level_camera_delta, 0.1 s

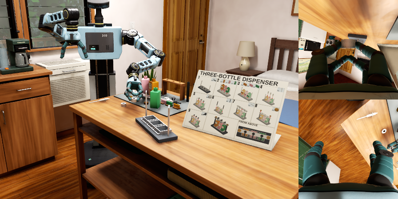R -420 239 1543, 0 100 0, 99 0 13, 112, tips 19 -66 131, 19 66 131, -19 66 131, -19 -66 131. L -79 455 1461, 8 52 -85, 97 17 19, 25, tips 19 21 131, 19 -20 131, -19 -6 126, -19 5 126. Base. Camera 548, 0 31 95, 100 -1 0

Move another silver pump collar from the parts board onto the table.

R500500500500500500500 L483548502500508481485t500481493i500529487m500512494r500488493 B500500500
